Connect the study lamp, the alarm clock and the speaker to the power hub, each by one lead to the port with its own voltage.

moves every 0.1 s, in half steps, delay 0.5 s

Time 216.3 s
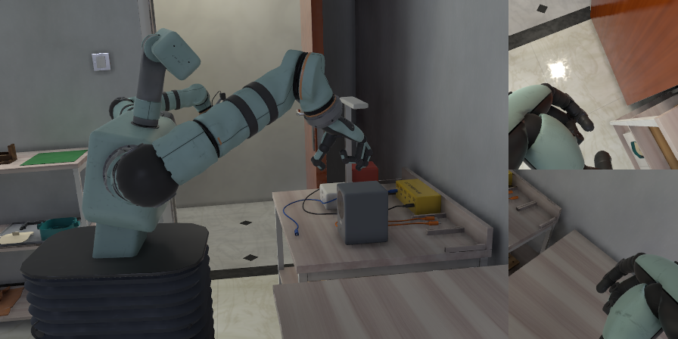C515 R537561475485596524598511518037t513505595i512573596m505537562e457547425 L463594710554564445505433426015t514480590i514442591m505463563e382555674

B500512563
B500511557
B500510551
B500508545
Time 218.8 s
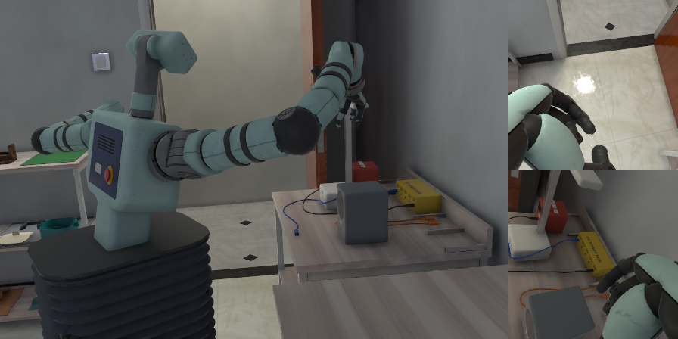C515 R555561570475596512573511567037t513505595i512573596m505537562e517546489 L391604722566568466518443420007t515474589i515447590m505463560e319576662

L573520466510534489500e533530532
L574520463510534489500
L573518462510534489500
L572516460510534489500
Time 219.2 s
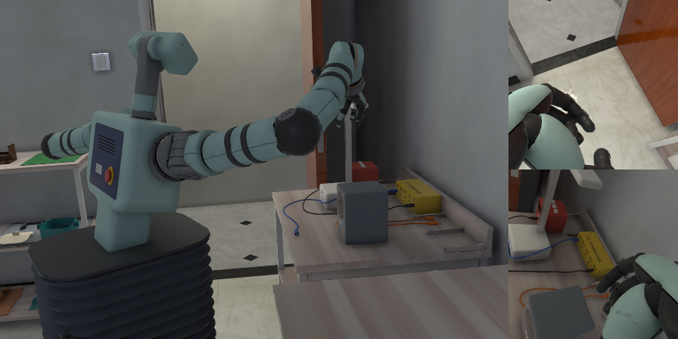C515 R556561570475596512573511567037t513505595i512573596m505537562e517547489 L408611716558569457494451413012t514478591i515443591m505463562e323582668

L571514458507534489500
L571512458506532487500e551534530
L572512457506532487500e554540528
L571512455505534485500e557540526
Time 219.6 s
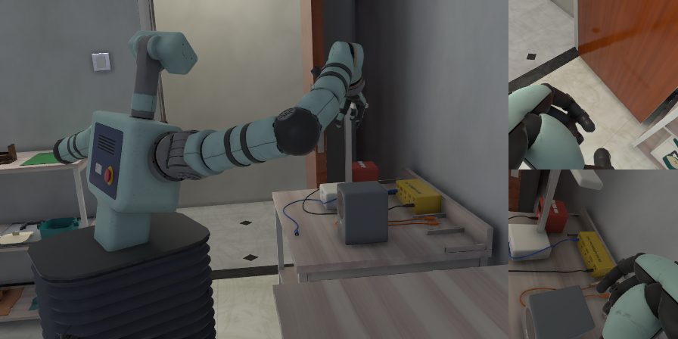C515 R555561570475596512573511567037t513505595i512573596m505537562e517547489 L425616708549570448468459414012t514478591i515443591m505463562e331588675

L570510454504534486500e562540526
L569510452504534486500e567540523
L569510452502534485500e570542516
L568508450501534486500e574542512
